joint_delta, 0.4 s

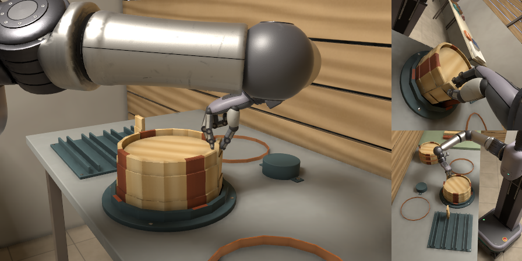R joints 128 94 45 96 -49 -81 -93, 369 -335 122, 3 12 -99, 1 99 12, 4, tips 13 30 105, 21 47 106, 5 47 105, -8 36 47. Torso joints 773. Base. Camera -383 -457 380, 93 21 -29, 22 -98 0

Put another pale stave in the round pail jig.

R500504503522472512525496t502512496i498494498m499494498r500500500 B500500500
